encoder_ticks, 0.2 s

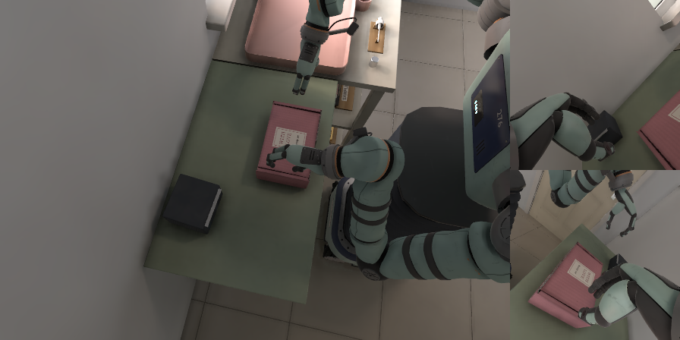R joints 88 70 -78 114 116 -52 -6, 470 -114 155, 0 0 -100, 22 97 0, 26, tips 12 20 105, 17 58 105, 4 59 105. L joints 36 12 -17 138 43 -134 75, 479 130 193, 34 -1 -94, -94 2 -34, 40, tips 13 -13 104, 17 -66 105, 4 -66 105. Torso joints 188. Base. Camera 480 389 819, 9 -35 -93, -98 -21 -2
3044,2844,1166,3347,3370,1461,1979,26,12,20,105,17,58,105,4,59,105,2456,2187,1850,3622,2536,526,2901,40,13,-13,104,17,-66,105,4,-66,105,188,0,0,2048

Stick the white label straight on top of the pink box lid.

3050,2875,1169,3351,3382,1450,1997,26,13,20,105,17,58,105,4,59,105,2456,2187,1850,3621,2536,526,2901,40,13,-13,104,17,-66,105,4,-66,105,188,0,0,2048
